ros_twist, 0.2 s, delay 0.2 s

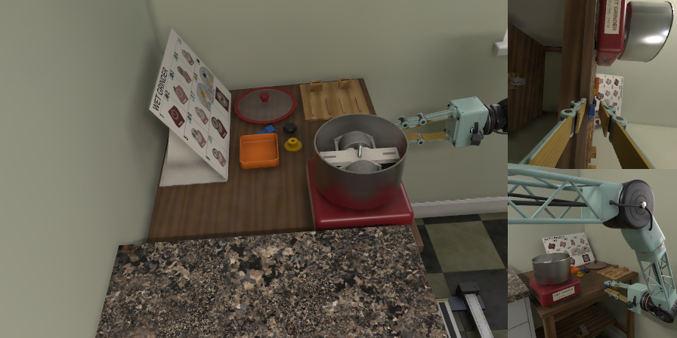R 895 248 10, -4 100 -6, 7 6 100, 34. Camera -89 592 850, 72 6 -69, -1 -100 -10

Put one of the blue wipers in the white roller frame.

twist: {linear: {x: 0.000, y: 0.000, z: 0.000}, angular: {x: 0.00, y: 0.00, z: 0.00}}
gripper: {position: 0.000}
